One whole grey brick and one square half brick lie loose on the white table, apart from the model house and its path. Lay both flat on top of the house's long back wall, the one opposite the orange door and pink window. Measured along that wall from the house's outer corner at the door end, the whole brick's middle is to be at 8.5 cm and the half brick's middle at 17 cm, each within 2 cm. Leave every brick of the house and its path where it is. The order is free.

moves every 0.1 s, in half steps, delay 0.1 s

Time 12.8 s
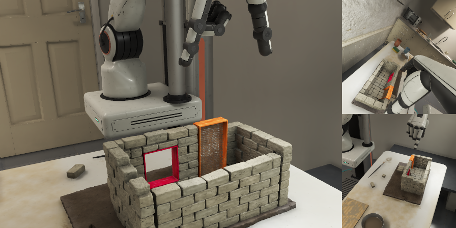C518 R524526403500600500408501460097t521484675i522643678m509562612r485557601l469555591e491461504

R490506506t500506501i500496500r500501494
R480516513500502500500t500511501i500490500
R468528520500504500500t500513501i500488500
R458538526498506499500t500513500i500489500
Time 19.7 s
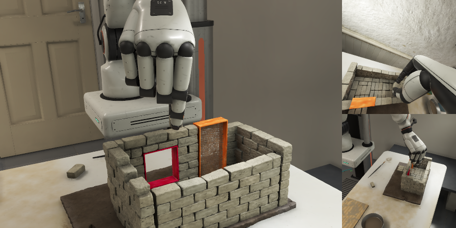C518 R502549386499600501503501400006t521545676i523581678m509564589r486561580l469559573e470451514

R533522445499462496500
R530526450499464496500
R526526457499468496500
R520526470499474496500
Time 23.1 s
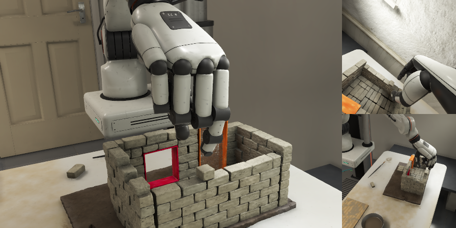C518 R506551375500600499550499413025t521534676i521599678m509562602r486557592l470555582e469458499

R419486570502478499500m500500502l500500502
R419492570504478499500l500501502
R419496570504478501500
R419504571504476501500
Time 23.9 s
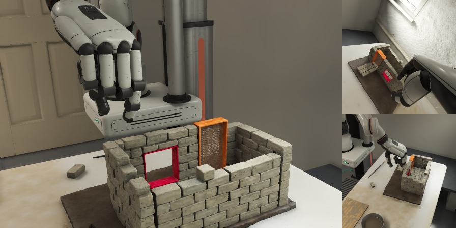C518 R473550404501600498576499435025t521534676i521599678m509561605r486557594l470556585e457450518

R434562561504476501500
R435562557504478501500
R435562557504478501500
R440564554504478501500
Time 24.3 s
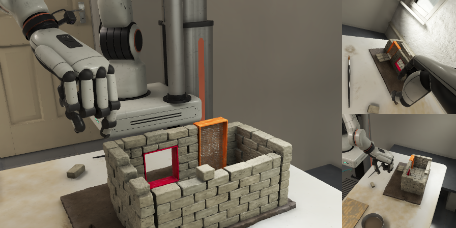C518 R459563417500600498586499449025t521534676i521599678m509561605r486557594l470556585e453450517

R445568552504478501500
R459564539504482501500
R475556522502488501500
R491536512501492502500
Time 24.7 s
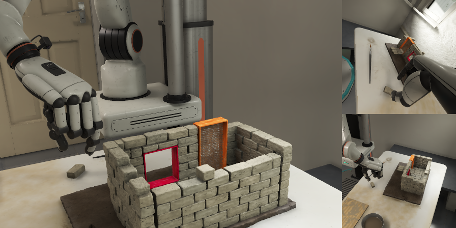C518 R447577427501600499593499463025t521534676i521599678m509561605r486557594l470556585e447453512

hold
R499500502
hold
R499500502i500498500
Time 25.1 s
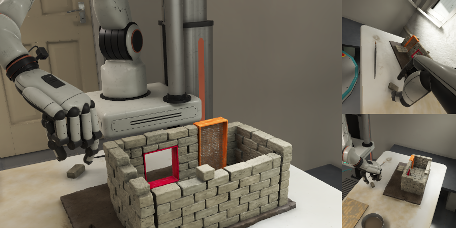C518 R446582428500600500594500466025t521534676i521599678m509561605r486557594l470556585e446454509

R499510504500502500500t500504500i500495500
R497522503500504500500i500494500
R497528503t500504500i500494500
R499524504t500503501i500494500
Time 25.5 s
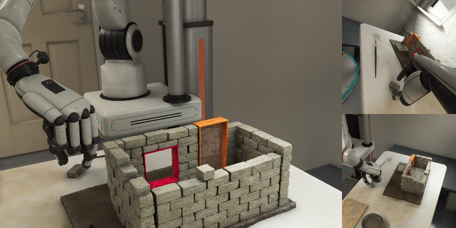C518 R446585428500600500593500464019t521537676i522595678m509561605r486557594l470556585e445455508

R499516502t500503501i500494500
R499508502t500504500i500494500
R499504502t500506500i501494500
Rt500506500i501493500
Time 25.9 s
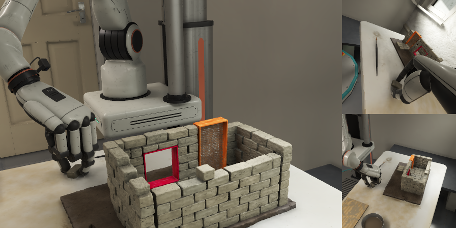C518 R446588428500600500593500464010t522543677i522587679m509562605r486557594l470556585e444456506

Rt500505500i501493500
Rt500506499i501492499
Rt500507498i501491497m500500499l500500499
Rt501517495i502483494m500500496r500500496l501500496
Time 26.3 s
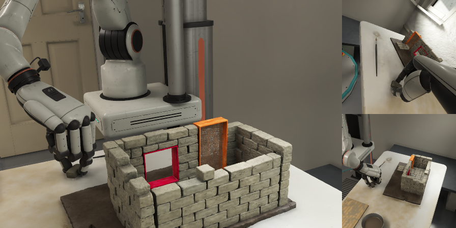C518 R446588428500600500593500464005t522546677i522584679m509562605r486557594l470556585e444456506

R499502504t502525491i504475490m500500495
R499488502t503526491i505475490m500500495r500500496l501501496
R501470502500502500500t503526491i505473489m500500495r500500496l501501496
R514446495500506500500m500500496r500500496
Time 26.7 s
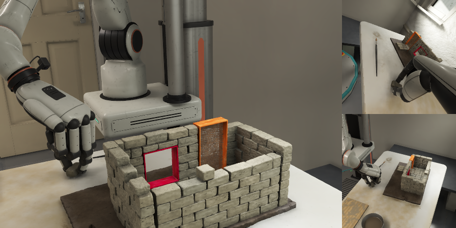C518 R446587428500600500593500464003t522548676i524582679m509562600r486557589l470556580e444456506

R529432485500512500500m500500496r500501496l500501497
R551426472500516500500i504474490m500500496r499501496l500501497
R568430462500520500500m500500496r499501496l500501497
R578434457500522500500m500500496r499501496l500501497
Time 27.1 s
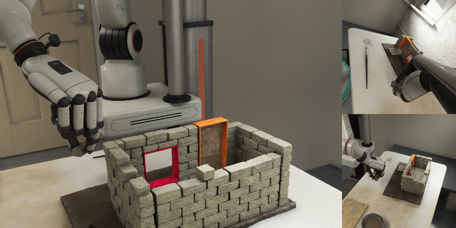C518 R456571422500600500588500453003t521547676i525582679m509562593r486558583l470558575e452451516

R578438457500520500500m500501496
R580436455498522499500r500502498l500501498
R578438457498522499500
R580438455496522499500
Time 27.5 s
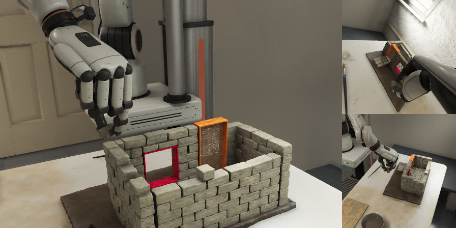C518 R471559413499600501580501441004t521548676i525582679m509563590r486560580l469559573e456449519

R583440454496522499500
R583454452496520499500t505526491m500501499r499501499
R590470450496522499500
R593488448498522499500
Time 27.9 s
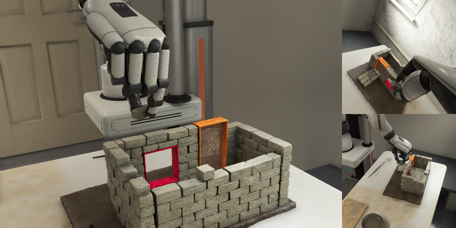C518 R489548403499600501570501428004t521548676i525582679m509564589r485560579l469559572e461449520

R593498446496522499500
R593508446496522499500
R593516448496520499500
R590522450496520499500
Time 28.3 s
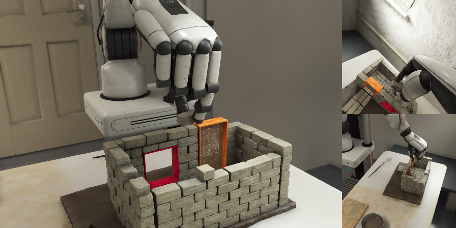C518 R513549389499600502555502417004t522548676i525582679m509564589r485561579l469559572e469453509

R585526452496520499500
R571530459494518498500
R549532472494514498500t506526491
R527522484496508499500
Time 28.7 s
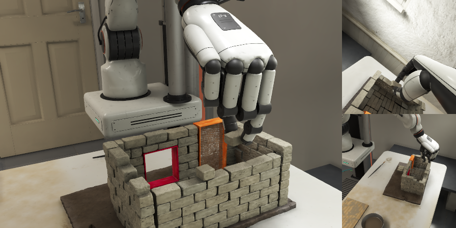C518 R527554381500600501544501410004t522548676i525582679m509564589r485561579l469559572e475458501

hold
hold
R498500501
hold
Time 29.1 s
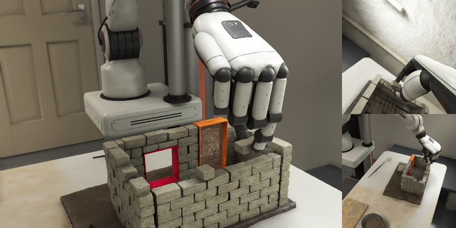C518 R529556379500600500542500409004t523547677i525582679m509564589r485561579l469559572e477460499

hold
R498500501
hold
R498500501
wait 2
R498510501
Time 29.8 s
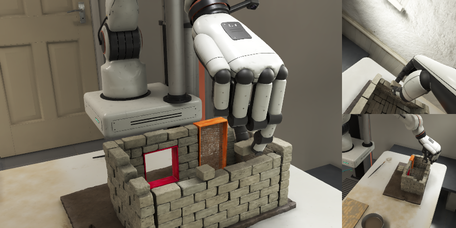C518 R529557379500600500542500409004t523547677i525582679m509564589r485561579l469559572e477460499

R497520503
R497522503
R499516502
R499510502
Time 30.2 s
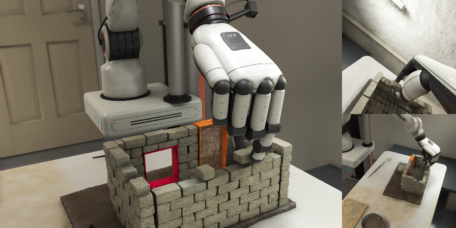C518 R529561379500600500542500409004t523547677i525582679m509564589r485561579l469559572e478460498

R499506502
hold
hold
Rt504519494i501480492
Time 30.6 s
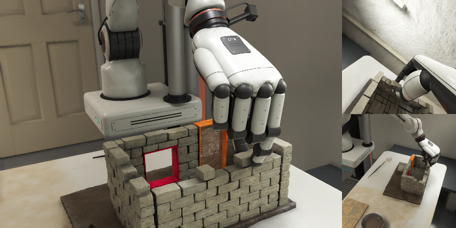C518 R529562379500600500542500409004t523547677i525582679m509564589r485561579l469559572e478460498

R498500501t501507498i500493498
Rt499500500i501501500
Rt499499500i501502500
Rt500499500
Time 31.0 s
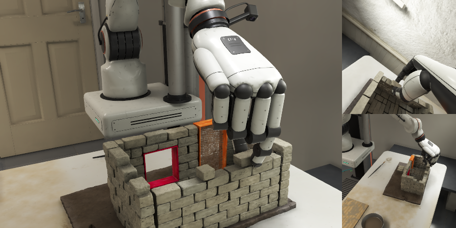C518 R529562379500600500542500409007t523545677i525584679m509564589r485561579l469559572e478460498

R499496502t500498500i500502500
R499484502t500495500i499507500m500499502r500499502l500499502
R499468502t499490499i498512499m500500503r501496504
R497446503t499486499i498515499m500497511r500498508l501497507
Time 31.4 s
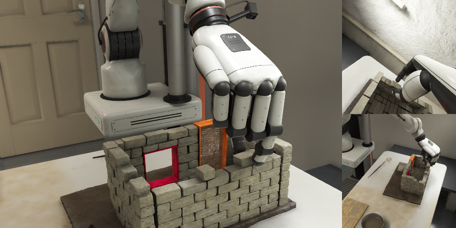C518 R529560379500600500542500409014t523541677i524589679m509564590r485560581l468559573e478460498

R496428507t499484500i498516500m500497511r500499506l501499504
R491420518t499484500i498516500m500499510r500500504l501498507
R486422527t500484500i499516500m500501506r500500503l501499506
R483436533t500490500r500500503l501498504
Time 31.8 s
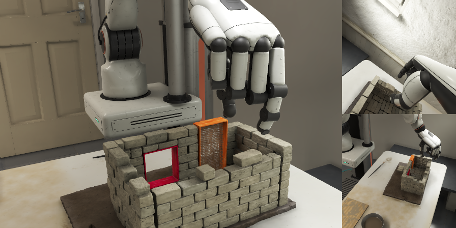C518 R528543383500600500542499409047t521519676i521613678m509561604r486557589l469555582e475456506

R483454533t500496500i500505500r500500503l501500502
R488478522r500500503
Rr500500503
hold
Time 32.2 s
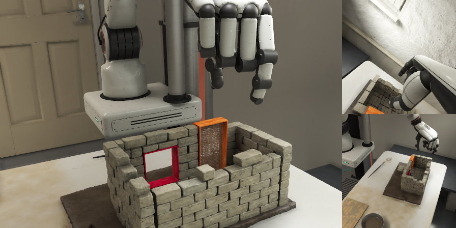C518 R525537387500600499543499409054t521515676i522618678m509562605r486557592l470555584e473453511

R499500502
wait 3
R499496504
hold
hold
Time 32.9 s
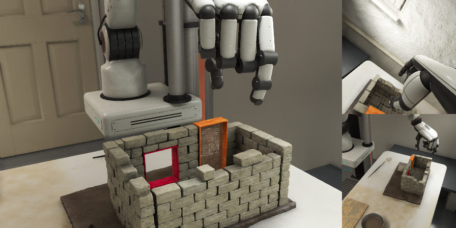C518 R525537387500600500543500410054t521515676i522618678m509562605r486557594l470555584e473453511

hold
hold
hold
hold
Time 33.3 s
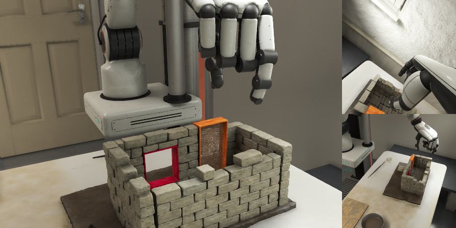C518 R526537388500600500543500410054t521515676i522618678m509562605r486557594l470555584e473453511

hold
hold
hold
hold
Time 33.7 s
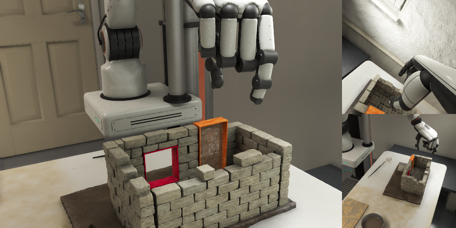C518 R526537388500600500543500410054t521515676i522618678m509562605r486557594l470555584e473453511

done
